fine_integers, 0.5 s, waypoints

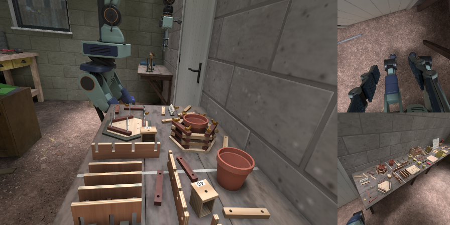R 347 91 303, -1 0 -100, 18 -98 0, 61. Base. Camera 401 -1106 334, 1 92 -38, 100 3 8
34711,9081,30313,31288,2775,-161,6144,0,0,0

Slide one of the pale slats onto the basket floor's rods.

42438,-5820,22309,29794,10060,-144,2953,1,1,0
